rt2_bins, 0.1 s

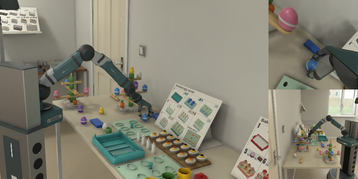R 568 -408 29, 0 0 -100, 77 -64 0, 32, tips 15 24 124, 22 71 126, 4 71 125. Base. Camera -1076 -1317 745, 82 50 -27, 52 -85 3

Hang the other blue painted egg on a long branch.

0 127 134 137 128 128 130 209 128 128 128 128 128 128 128 128 128 128 128 128
